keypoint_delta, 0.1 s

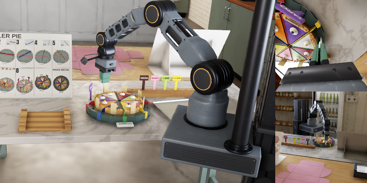R -101 616 1726, 0 100 0, -58 0 82, 3. Base. Camera 721, 3 36 93, 100 -8 0

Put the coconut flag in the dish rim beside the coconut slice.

R500504500507500489492500511 B500500500
